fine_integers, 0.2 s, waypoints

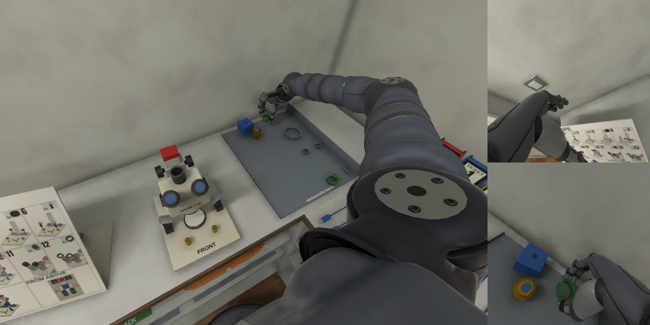R 596 -585 69, -1 0 -100, 98 -18 -1, 29, tips 15 25 124, 24 69 125, 6 69 125, -10 42 56, -22 42 51. L 551 200 443, 0 0 -100, -100 0 0, 96, tips 15 12 123, 21 -106 124, 4 -106 125, -13 -107 122, -28 -104 102. Base. Head -40 50. Camera 110 -50 645, 49 -41 -77, -64 -76 0
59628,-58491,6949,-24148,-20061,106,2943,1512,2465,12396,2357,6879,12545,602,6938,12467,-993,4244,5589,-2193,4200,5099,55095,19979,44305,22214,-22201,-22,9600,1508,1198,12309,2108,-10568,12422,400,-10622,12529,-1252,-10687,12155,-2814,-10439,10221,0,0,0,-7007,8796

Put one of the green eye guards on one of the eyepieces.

58026,-55106,9828,-22691,-21510,559,1472,1722,5136,11494,2153,5347,12127,584,5591,11977,-1039,4194,5647,-2157,4201,5086,55024,20024,44333,22218,-22203,-6,9600,1508,1198,12309,2108,-10568,12423,400,-10622,12529,-1252,-10687,12155,-2814,-10439,10221,-1,0,-1,-6996,8768
